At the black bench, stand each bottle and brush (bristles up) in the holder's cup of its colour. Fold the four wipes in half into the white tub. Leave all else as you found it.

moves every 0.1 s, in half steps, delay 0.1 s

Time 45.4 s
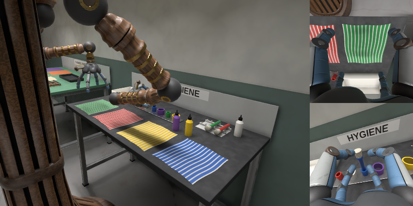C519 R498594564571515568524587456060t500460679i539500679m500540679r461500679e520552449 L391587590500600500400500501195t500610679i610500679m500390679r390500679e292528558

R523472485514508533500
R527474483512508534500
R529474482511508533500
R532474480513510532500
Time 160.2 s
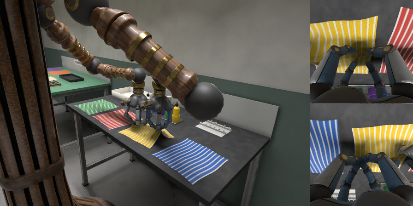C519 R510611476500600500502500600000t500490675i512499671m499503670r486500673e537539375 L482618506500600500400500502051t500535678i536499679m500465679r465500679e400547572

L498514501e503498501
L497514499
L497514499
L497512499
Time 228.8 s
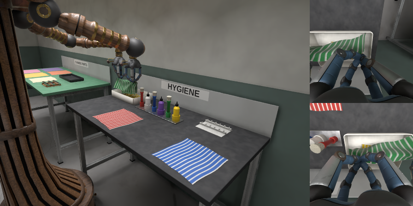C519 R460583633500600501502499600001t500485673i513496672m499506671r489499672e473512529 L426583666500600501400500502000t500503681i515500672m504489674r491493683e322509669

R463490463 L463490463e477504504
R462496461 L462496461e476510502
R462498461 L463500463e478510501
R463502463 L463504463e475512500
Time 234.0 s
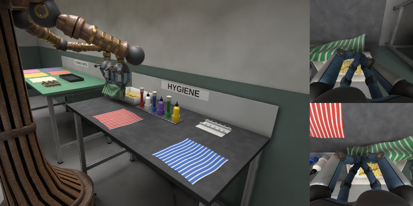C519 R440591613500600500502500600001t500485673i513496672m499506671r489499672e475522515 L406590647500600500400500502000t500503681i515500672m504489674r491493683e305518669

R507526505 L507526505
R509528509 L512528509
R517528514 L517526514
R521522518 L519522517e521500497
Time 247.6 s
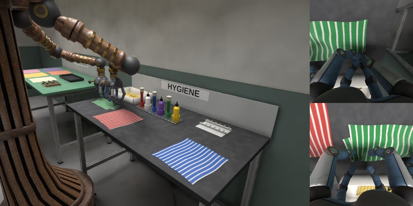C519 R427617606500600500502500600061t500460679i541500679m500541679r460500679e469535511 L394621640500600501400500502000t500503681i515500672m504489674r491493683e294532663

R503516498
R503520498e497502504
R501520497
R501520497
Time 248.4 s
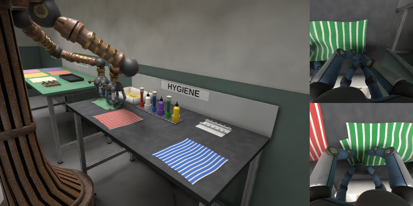C519 R428625606500600500502500600061t500460679i541500679m500541679r459500679e467537510 L394621640500600501400500502000t500503681i515500672m504489674r491493683e294532663

R501506497t500499500
hold
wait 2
Rt500503501i496500500m500495500r505500500
R499504498
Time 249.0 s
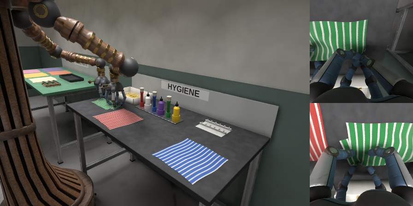C519 R428625606499600500502500600061t500460678i541500679m500541679r459500679e467537511 L394621640500600501400500502000t500503681i515500672m504489674r491493683e294532662

Rt500504500i495500500m500495500r505500500
Rt500499500i495500500m500495500r505500500
Ri495500500m500495500r505500500
Ri495500500m500494500r506500500
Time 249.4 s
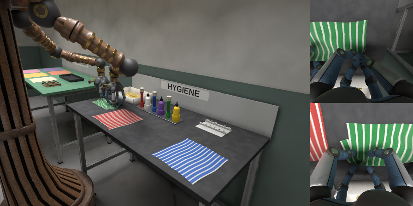C519 R428625606500600499502501600054t500461679i537500679m500535679r465500679e467537511 L394621640500600501400500502000t500503681i515500672m504489674r491493683e294532662

Ri495500500m500494500r506500500
Ri495500500m500494500r506500500
Ri499500500m500494500r506500500
Rm500494499r506500499
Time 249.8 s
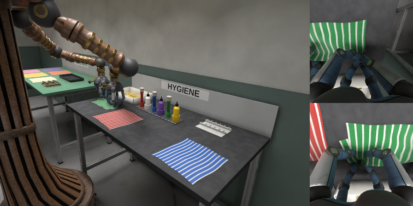C519 R428625606499600500502500600048t500460679i534499679m500528679r472500679e467537511 L394621640500600501400500502000t500503681i515500672m504489674r491493683e294532662

Rm500494499r506500499
Rm500494500r506500500
Rr505500500
Rm500495500r505500500
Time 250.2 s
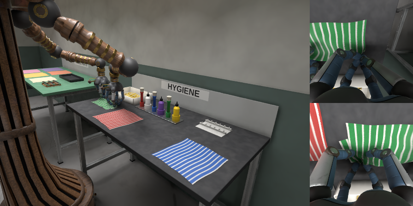C519 R428625606499600500502500600041t500460679i534499679m500521679r478500679e467537511 L394621640500600501400500502000t500503681i515500672m504489674r491493683e294532663

Rm500494500r506500500
Rm500494500r506500500
Rm500494499r507500499
Rm500494499r507500499
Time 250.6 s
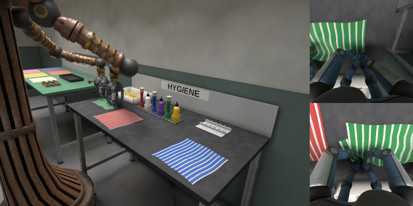C519 R428625606499600500502500600036t500460679i534499679m500515680r483500680e467537511 L394621640500600501400500502000t500503681i515500672m504489674r491493683e294532663

Rm500494500r508500499
Rm500495500r507500499
Rm500493501r509500500
Rm499492500r509500500
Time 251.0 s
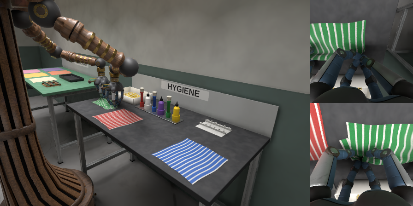C519 R428625606500600500502500600031t500460679i534499679m500511680r488500681e467537511 L394621640500600501400500502000t500503681i515500672m504489674r491493683e294532663

Rt500501500i498501500m499492499r509501499
Rt500513495i482501492m498479486r521501485
Rt500524489i466500481m497462471r536501469
Rt500529485i459500473m496452460r547503459
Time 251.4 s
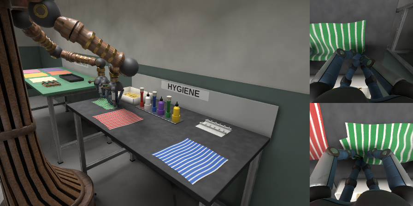C519 R428624606501600501502499600023t500464678i530500678m504506682r493497682e467537511 L394621640500600501400500502000t500503681i515500672m504489674r491493683e294532663

Rt500519489i465501477m494455465r545507464
Rr545508466
Rt500517490m494456465r546508465
Ri465504476m494456463r546508463
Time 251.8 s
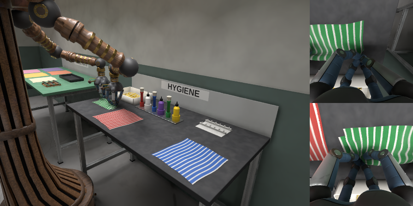C519 R428625606500600501502499600004t500476673i524496675m506500679r497492680e467537511 L394621640500600500400500502000t500503680i515499672m504489674r491493683e294532662

R500506496i464504476r546508462
Rr547508462
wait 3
R501506497
hold
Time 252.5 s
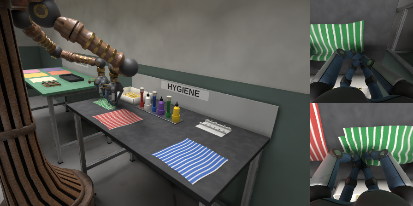C519 R427625607500600501502499600004t500476673i525496676m507500679r498492680e467538511 L394621640500600501400500502000t500503680i515499672m504489674r491493683e294532663

hold
hold
R501506497
hold
R499506498
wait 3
R499506498
hold
hold
R499504498
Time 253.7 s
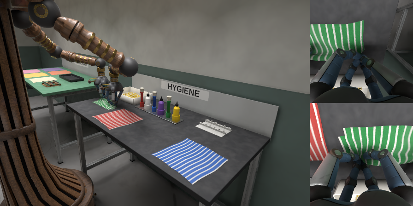C519 R427625607500600500502500600004t500476673i524496676m506500679r498491680e467537512 L394621640500600501400500502000t500503680i515500672m504489674r491493683e294532662

hold
R499500498
R499498498
R499496498
R499492498
R501490497
R501490497
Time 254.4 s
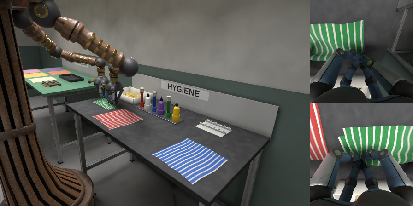C519 R427624607500600500502500600004t500476673i524496676m506500679r498492680e467537512 L394621640500600501400500502000t500503680i515500672m504489674r491493683e294532663

R500492500
R500492500
R499490498
R501490497
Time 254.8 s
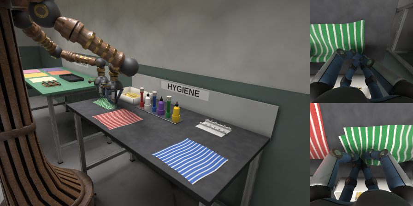C519 R427623607500600500502500600004t500476673i524496676m506500679r498492680e467537512 L394621640500600501400500502000t500503680i515500672m504489674r491493683e294532663

R501494497
R499496498
R498496497
hold
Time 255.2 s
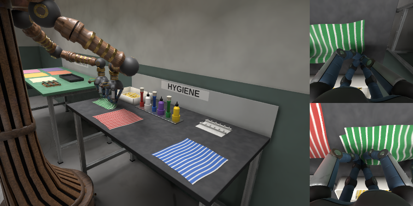C519 R427621607500600500502500600004t500476673i524496676m506500679r498492680e468536512 L394621640500600501400500502000t500503680i515500672m504489674r491493683e294532663

hold
hold
R501494497 L499494498
R501488497 L501488497
R501482497e506488506 L501482497
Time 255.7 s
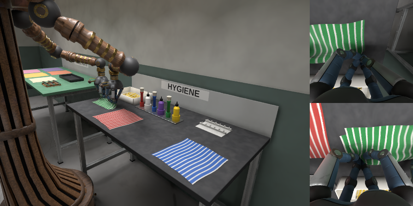C519 R427620607500600500502500600004t500476673i524496676m506500679r498492680e468536511 L394621640500600501400500502000t500503680i515500672m504489674r491493683e294532663

R501478497e508486507 L499478498
R501472497 L499472498
R501468497 L501468497
R501466497 L501464497
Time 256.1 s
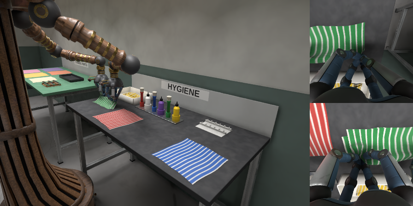C519 R428616607500600500502500600004t500476673i524496676m506500679r498492680e470534512 L394616640500600501400500502000t500503680i515500672m504489674r491493683e293530664

R501464497 L501464497
R501464497 L502466499
R503466498 L503466498e512482509
R505466497 L505464497e512480509
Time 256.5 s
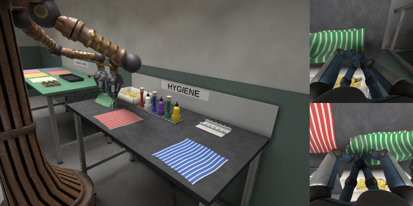C519 R428608607500600500502500600004t500476673i524496676m506500679r498492680e471531512 L394609640500600501400500502000t500503680i515500672m504489674r491493683e294527665

R505464497 L505464497e514482508
R508466498 L507466496
R508468498 L508466498
R508466498e509480504 L508466498
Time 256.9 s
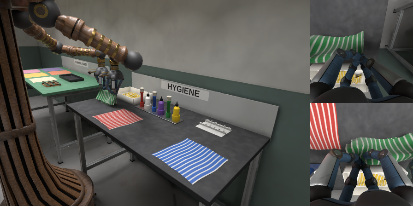C519 R429601607500600500502500600004t500476673i524496676m506500679r498492680e473528512 L396601640500600501400500502000t500503680i515500672m504489674r491493683e295523667

R510466497e510478506 L508468498
R512468500 L512468500
R514470504 L514470504
R517474511 L517474511
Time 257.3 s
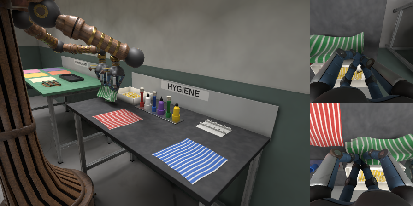C519 R431594607500600500502500600004t500476673i524496676m506500679r498492680e475524512 L398594640500600501400500502000t500503680i515500672m504489674r491493683e298521668

R519480514 L519478514
R517484514 L517484514
R516486512 L514488513
R512492509 L511492508
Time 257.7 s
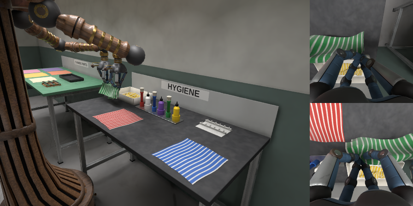C519 R435589610500600500502500600004t500476673i524496676m506500679r498492680e476521514 L402589643500600500400500502000t500503680i515500672m504489674r491493683e301518669

R507494505 L507492505
L504496503
hold
R501498497
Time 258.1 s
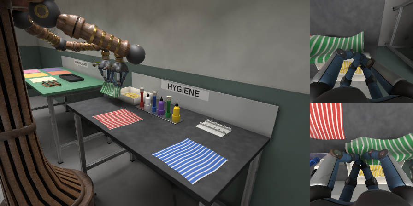C519 R437588612500600500502500600004t500476673i524496676m506500679r498492680e476520515 L404588645500600500400500502000t500503680i515500672m504489674r491493683e303517670

hold
hold
hold
hold
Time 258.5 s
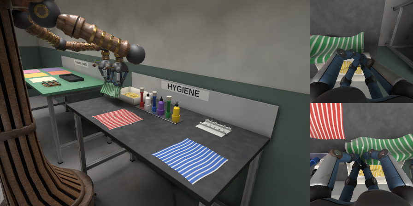C519 R438588612500600500502500600004t500476673i524496676m506500679r498492680e476520515 L404588645500600501400500502000t500503680i515500672m504489674r491493683e303517670

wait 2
R502504499 L502502499
R503510501 L503508501
R506516503 L506516503
R512520505 L509520504
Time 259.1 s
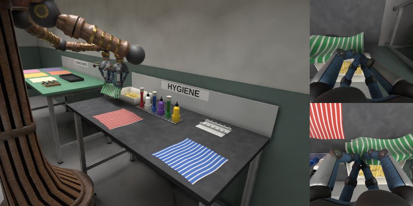C519 R438589612500600500502500600004t500476673i524496676m506500679r498492680e476521515 L404589645500600501400500502000t500503680i515500672m504489674r491493683e303518669

R515524506e497502506 L515524506e519504496
R517528509 L517528511e519504496
R519526514 L519526514
R520524516 L520524516
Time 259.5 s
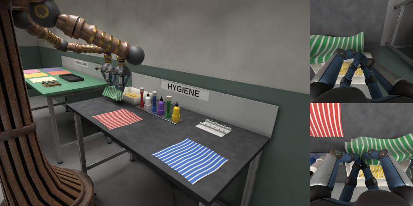C519 R442596615500600500502500600004t500476673i524496676m506500679r498492680e475522515 L408596648500600500400500502000t500503680i515500672m504489674r491493683e306519669

R522518520 L522518520
R523516521 L523516521
R526514522 L526514522
R526514522 L526512522
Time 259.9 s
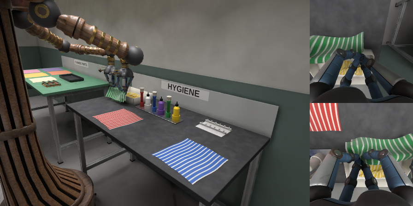C519 R447600620500600500502500600004t500476673i524496676m506500679r498492680e473523518 L413601653500600500400500502000t500503680i515500672m504489674r491493683e310520668

R526512522 L524512523
R523512521e492494523 L524512523e530496497
R523512521e493492524 L526512522e532494496
R526512522 L524512523
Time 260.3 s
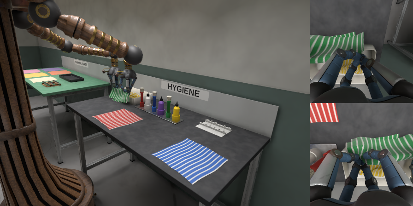C519 R453603625500600500502500600004t500476673i524496676m506500679r498492680e472522522 L419604659500600500400500502000t500503680i515500672m504489674r491493683e315520667

R527512524 L524512523
R524512523 L526512522
R526512522 L526512522
R525514520 L523514521
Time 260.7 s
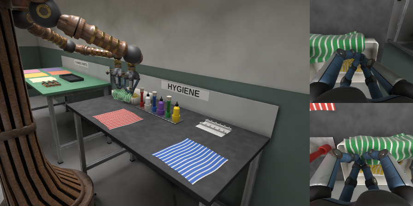C519 R459607631499600500502500600004t500476673i524496676m506500679r498492680e470521527 L425607664500600500400500502000t500503680i515500672m504489674r491493683e321520665

R523516521 L523514521
R523516521 L523516521
R523516521 L523518521
R523518521 L523518521e537496489
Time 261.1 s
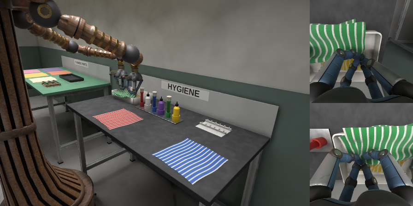C519 R464611636499600500502500600004t500476673i524496676m506500679r498492680e467522532 L431611669500600500400500502000t500503680i515500672m504489674r491493683e327521663

R522518520 L523516521
R522518520 L523514521
R523516521e476492539 L523516521
R523514521 L523514521
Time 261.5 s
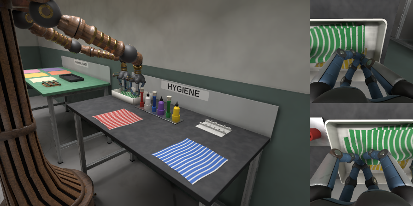C519 R470615641499600500502500600004t500476673i524496676m506500679r498492680e463522538 L436615675500600500400500502000t500503680i515500672m504489674r491493683e334520661

R522510520 L522512520
R518508515 L519510517
R517506514 L516506512
R513506511 L512504509
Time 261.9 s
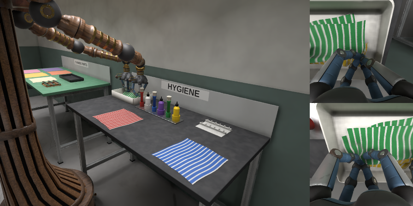C519 R474618646499600500502500600004t500476673i524496676m506500679r498492680e458520545 L441618679500600500400500502000t500503680i515500672m504489674r491493683e341521658

R508502507 L508502507
R506500503 L505502504
L503500501
hold
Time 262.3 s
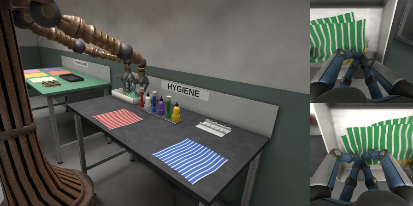C519 R477619648500600500502500600004t500476673i524496676m506500679r498492680e455520549 L443620681500600500400500502000t500503680i515500672m504489674r491493683e345521656

hold
hold
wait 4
Rt500515492i467504479m495462469r541505467 Lt500485492i495500498m496510494r526505485
Rt500506498i482504491m496487488r517507486 Lt500502498i504500501m496497499r503504496
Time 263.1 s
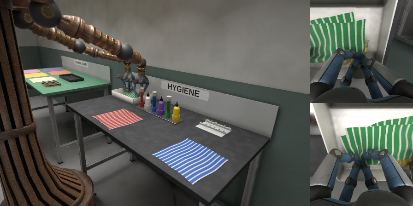C519 R477619648500600500502500600004t500476673i524496676m506500679r498491680e455520549 L443620681500600501400500502000t500503681i515500672m504489674r491493683e345521656

Rt500495504i501504501m496520500r483505498 Lt500521500i514500505m496484503r485504496
Rt500491506i508503503m496526499r470505499 Lt500529500i517500506m496479505r478504497
R498496497t500489506i511501504m495533500r469505499 Lt500523500r478504499
Rt500495502i508500503m497523501r480504501 Lt500512498m500491502r486503500
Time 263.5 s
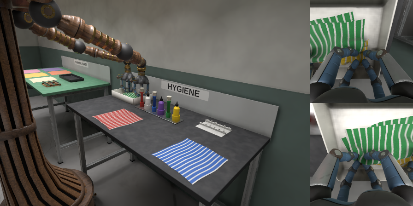C519 R477619648500600500502500600029t500470678i528500677m502518678r479497678e455520549 L443620681500600501400500502034t500526681i529500677m500473678r477497679e345521656

Ri503500501m498510501r493503501
hold
Rm500499500r501500500
Rm500499500
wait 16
R498490497t500495500i505500500m500505500r495500500 L499490498t500505500i505500500m500495500r495501500
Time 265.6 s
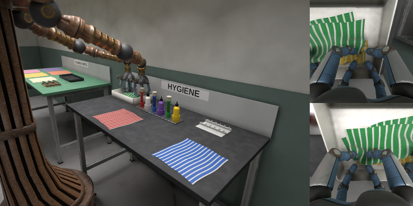C519 R477619648500600500502500600046t500467679i533500679m500533679r467500679e455520549 L443620681500600501400500502046t500533679i532500679m500467679r467499679e345521656

R498480497 L499480498
R500470496r496500500 L498470497
R499462494 L497462495r498500500
R495454491 L495452491e501478511
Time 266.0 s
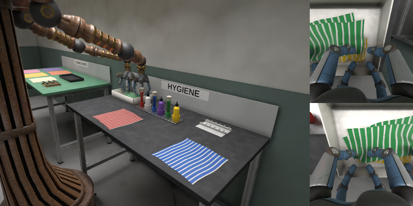C519 R477615648500600500502500600056t500462679i538500679m500538679r462500679e457518548 L443615681500600501400500502055t500538679i537500679m500463679r463500679e344519657

R489448488 L489448488e494476515
R480450481e523482485 L481450483e484482516
R476454472 L475454475
R472456470 L473456472
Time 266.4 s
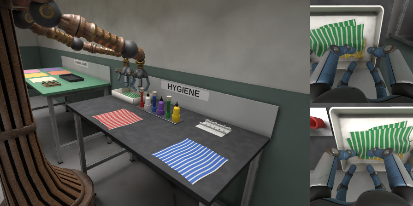C519 R474605646500600501502499600056t500462679i538500679m500538679r462500679e463515543 L441606679500600501400500502056t500538679i537500679m500463679r462500679e339515662

R472458470 L472458470
R472460470 L470460471
R472460470 L471460473
R475464475 L475464475e487486510
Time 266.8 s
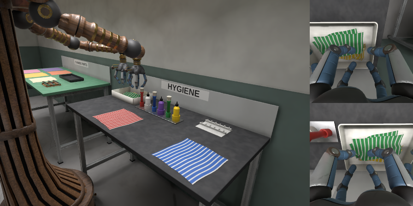C519 R468595639501600501502499600056t500462679i538500679m500538679r462500679e469514535 L434596673501600501400501502056t500538679i537500679m500463679r462500679e330513666

R479472479 L478472478
R486480483 L484478484
R488486486 L490484487
R493490492
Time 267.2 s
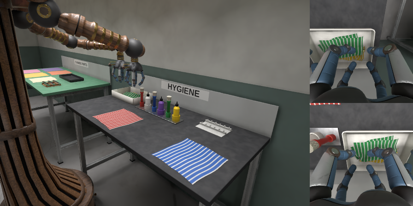C519 R463590635500600501502499600056t500462679i538500679m500538679r462500679e472513531 L430590669500600501400500502056t500538679i537500679m500463679r462500679e325511668

Re499492510 L498496497
hold
hold
R490500490t500499500i501500500m500501500r499500500 L491498489t500501500i502500500m500499500r499500500
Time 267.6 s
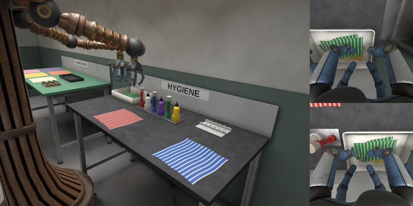C519 R463589635500600500502500600056t500462679i538500679m500538679r462500679e472512530 L430590668500600501400500502056t500538679i537500679m500463679r462500679e325511668

R481498478 L481498478
R472498465 L473498467i501500500m500499500
R463496459 L465496458
R455498447e510512469 L456498449e468510504
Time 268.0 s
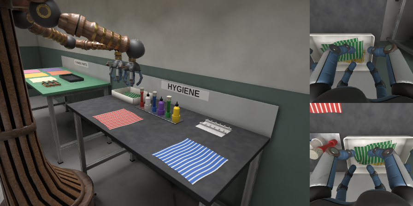C519 R459589631500600500502500600058t500461679i539500679m500539679r461500679e474513527 L426589665500600501400500502057t500539679i539500679m500462679r461500679e321512669

R446498441e512512464 L449498441498500501500e465510503
R443498435 L447498438e464514502
R445498434 L446498436e466514501
R449500432 L451500433e471516498
